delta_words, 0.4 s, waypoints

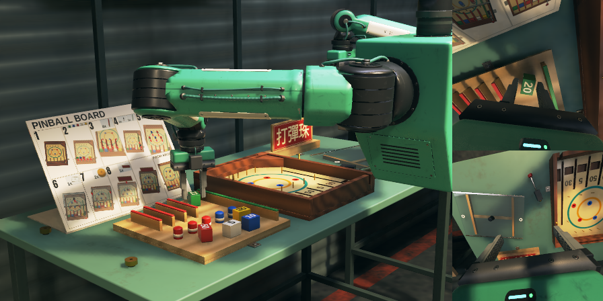R 357 270 1926, 0 100 0, -67 0 -74, 110. L -98 494 1571, 0 100 0, 96 0 30, 40. Base. Camera 519, -1 23 97, 100 2 0

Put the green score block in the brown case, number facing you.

R right 0 L down 1 tipaway 0 close 40 B500500500
